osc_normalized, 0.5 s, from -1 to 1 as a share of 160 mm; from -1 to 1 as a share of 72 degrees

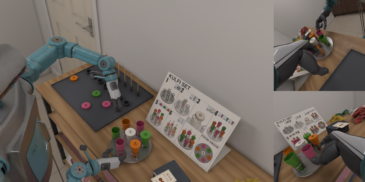R 443 40 88, 31 84 -44, 94 -35 0, 30, tips 16 16 124, 15 77 125, 6 44 74. L 438 294 127, 0 0 -100, -36 93 0, 59, tips 15 -10 124, 21 -84 125, 4 -84 126. Base. Camera 463 -661 1083, 7 74 -67, 100 -9 1

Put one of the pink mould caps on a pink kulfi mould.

[0.000, 0.000, 0.000, 0.000, 0.000, 0.000, 0.39, 0.000, 0.000, 0.000, 0.000, 0.000, 0.000, 0.000, 0.000, 0.000, -0.238, 0.623, -0.118, -0.002, 0.001, 0.276, -0.24, 0.000, 0.000, 0.000, 0.000, 0.000, 0.000, 0.000, 0.000, 0.000, 0.000, 0.000, 0.000]
